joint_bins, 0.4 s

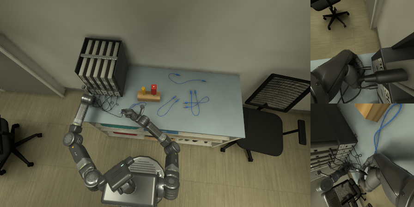R joints 53 6 -49 91 48 -52 131, 544 179 105, 6 100 4, 58 0 -81, 0, tips 18 36 106, 19 55 108, 7 45 63, -10 42 56, -22 42 51. L joints 76 46 -60 59 51 -78 125, 671 458 8, 50 -32 -80, 18 -87 46, 0, tips 15 -37 105, 19 -51 107, 6 -45 63, -11 -43 56, -22 -42 51. Torso joints 194. Base. Camera 157 -118 1354, 35 3 -93, 9 -100 1

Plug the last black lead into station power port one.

128 128 128 128 128 128 128 0 128 128 128 128 128 128 128 128 128 128 128 128 128 128 128 129 127 128 126 128 128 127 0 128 128 128 128 128 128 128 128 128 128 128 128 128 128 128 128 128 128 128
